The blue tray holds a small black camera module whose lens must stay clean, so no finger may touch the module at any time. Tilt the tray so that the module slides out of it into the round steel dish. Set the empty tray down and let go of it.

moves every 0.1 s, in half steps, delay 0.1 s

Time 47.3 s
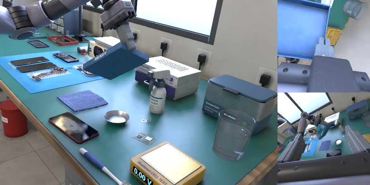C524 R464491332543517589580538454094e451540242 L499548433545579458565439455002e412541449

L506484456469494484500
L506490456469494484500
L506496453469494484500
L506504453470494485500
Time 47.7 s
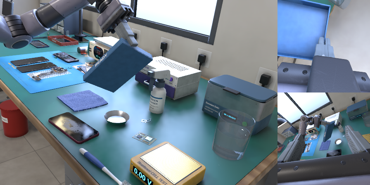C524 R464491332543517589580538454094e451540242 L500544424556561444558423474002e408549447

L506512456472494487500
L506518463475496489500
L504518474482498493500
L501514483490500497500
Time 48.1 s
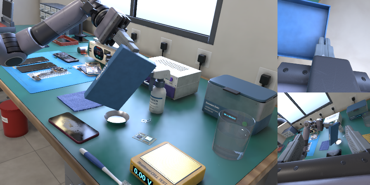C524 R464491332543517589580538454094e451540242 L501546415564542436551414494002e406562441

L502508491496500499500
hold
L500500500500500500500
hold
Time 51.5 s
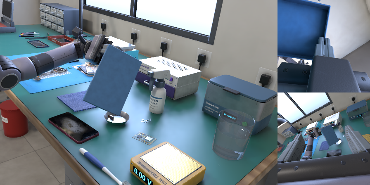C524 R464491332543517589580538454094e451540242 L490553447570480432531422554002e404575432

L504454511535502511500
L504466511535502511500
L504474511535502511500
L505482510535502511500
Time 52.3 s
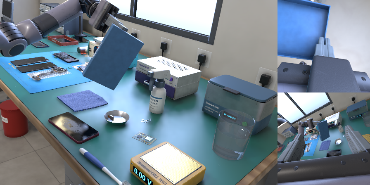C524 R464491332543517589580538454094e451540242 L492539451567530432547412507002e405553447

L505506510535502511500
L507512511535502511500
L508518509535502511500
L508524506533502510500
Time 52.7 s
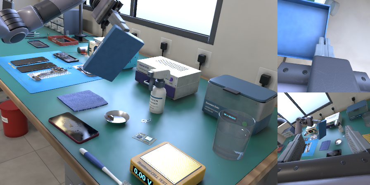C524 R464491332543517589580538454094e451540242 L493541453562552441554417484002e405544450

L508530506535504509500e494474508
L509536508536504510500
L508542506536502510500
L508546506536502510500
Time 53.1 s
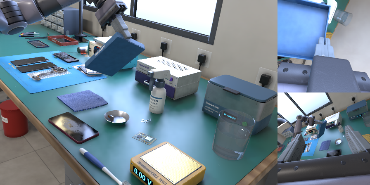C524 R464491332543517589580538454094e451540242 L496547454556570457559429462002e404538452

L509552505536502510500
L510556506536502510500
L512562505536504510500
L513564503535504509500
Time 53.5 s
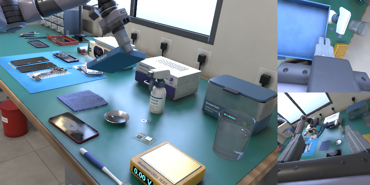C524 R464491332543517589580538454094e451540242 L498559456550584477563447444002e404537452

L512570502535502509500
L512576502535502509500
L513578500535502509500
L514584499536504507500
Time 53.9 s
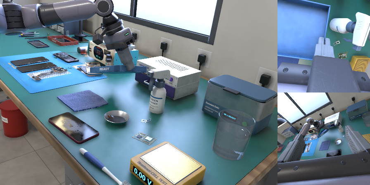C524 R464491332543517589580538454094e451540242 L500574456544590500565468431002e406540451

L514584502536504507500
L513580500530502507500
L511572499526500506500
L508558499520502504500
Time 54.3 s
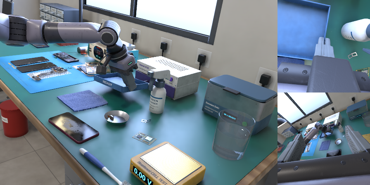C524 R464491332543518589580538454094e451540242 L504592456539590522565490424002e410548447

L506546500514502502500
L501532498
L498520499
L499508502
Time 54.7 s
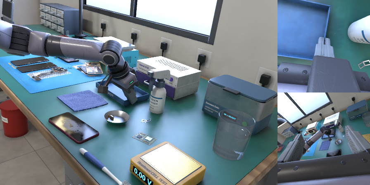C524 R464491332543517589580538454094e451540242 L505602456538587531564500423002e412553444

hold
hold
L499504502500500503518
L499500502502500501530
hold
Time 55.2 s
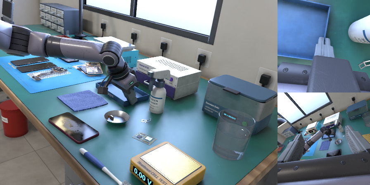C524 R464491332543517589580538454094e451540242 L505603456537587531564500423002e412554444

hold
hold
hold
hold
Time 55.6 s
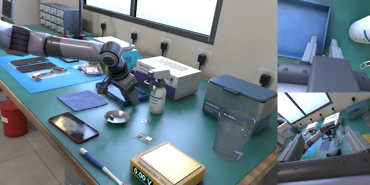C524 R464491332543517589580538454094e451540242 L505603456537587532564500423032e412554444

L500498500
L495486496
L489470491
L480444483
L474424475499500502540
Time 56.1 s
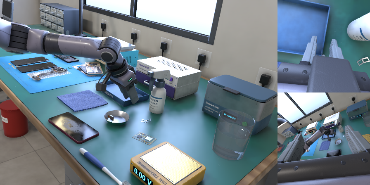C524 R464491332543517589580538454094e451540242 L503598455537587532564500423032e411552445

L471410473499500502540
L468406473500500500540e483448523
L468404473500498500540
L471412475499498502540
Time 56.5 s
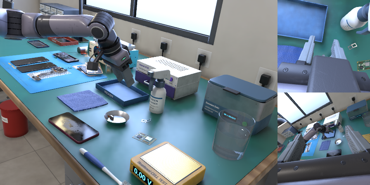C524 R464491332543517589580538454094e451540242 L497579449537587532564500423056e407543450

L479434482499500502524
L486458488
L494480495
L498494499
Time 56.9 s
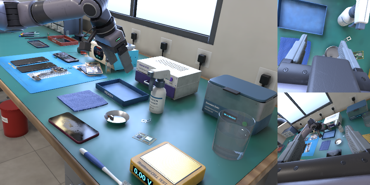C524 R464491332543517589580538454094e451540242 L492566445537587531564500423090e406537452

hold
hold
hold
hold
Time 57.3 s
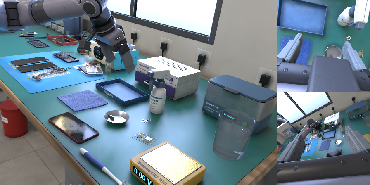C524 R464491332543517589580538454094e451540242 L492566446537588531564501423094e406537452

hold
hold
hold
hold
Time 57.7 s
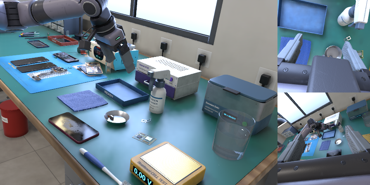C524 R464491332543517589580538454094e451540242 L492566446537588531564501423094e406537452

done
